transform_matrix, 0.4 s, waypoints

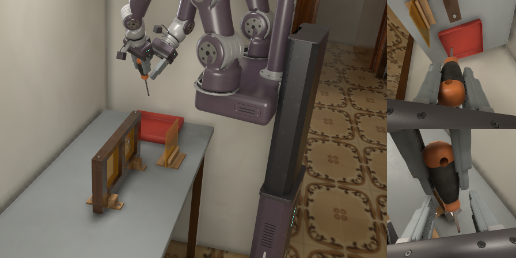R 410 -50 372, 32 64 -70, 95 -24 21, 54. L 412 -19 397, 6 -47 -88, 95 -25 20, 33. Base. Camera -326 1354 928, 32 -84 -44, -92 -39 8
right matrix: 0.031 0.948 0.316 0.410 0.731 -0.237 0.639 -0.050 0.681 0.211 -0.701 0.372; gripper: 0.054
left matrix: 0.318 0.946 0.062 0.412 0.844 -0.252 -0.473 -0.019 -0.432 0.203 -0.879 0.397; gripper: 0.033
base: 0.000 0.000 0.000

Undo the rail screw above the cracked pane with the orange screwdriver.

right matrix: 0.023 0.953 0.301 0.392 0.744 -0.218 0.632 -0.094 0.668 0.209 -0.714 0.406
left matrix: 0.350 0.936 0.051 0.412 0.840 -0.289 -0.459 -0.020 -0.415 0.203 -0.887 0.398; gripper: 0.000
